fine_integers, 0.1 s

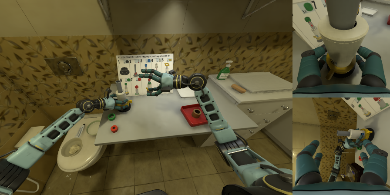R 537 -100 1053, 50 82 -26, 1 -31 -95, 104, tips 18 -61 131, 19 60 131, -19 60 131, -19 -60 131. L 625 42 882, 50 -75 -44, -83 -56 1, 41, tips 19 30 131, 19 -27 130, -19 -43 130, -19 44 131. Base. Head -11 41. Camera 137 -17 1322, 73 -15 -66, -20 -98 0
53691,-9975,105324,-18308,3518,-4986,10402,1828,-6059,13137,1857,5963,13122,-1857,5982,13088,-1857,-6005,13103,62479,4173,88151,20403,-10802,12674,4118,1854,2995,13058,1857,-2743,13034,-1857,-4327,13045,-1857,4364,13114,0,0,0,-1995,7214

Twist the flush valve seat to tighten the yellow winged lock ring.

53373,-10547,105691,-20002,-1453,-8191,10396,1831,-6123,13136,1857,5969,13116,-1857,5919,13172,-1857,-6007,13098,62439,4187,88087,20421,-10790,12651,2655,1845,1547,12749,1757,-143,12136,-1957,-140,12043,-1957,255,12114,-2,-10,0,-1990,7214
